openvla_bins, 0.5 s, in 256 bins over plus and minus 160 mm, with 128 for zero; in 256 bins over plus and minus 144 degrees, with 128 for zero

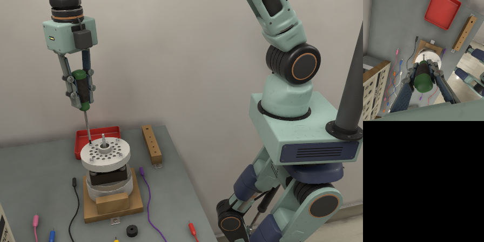R -240 -59 788, 0 87 49, 62 -39 68, 26. Base. Camera 642, 0 -86 -51

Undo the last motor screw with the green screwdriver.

128 128 126 128 82 102 0 128 128 128
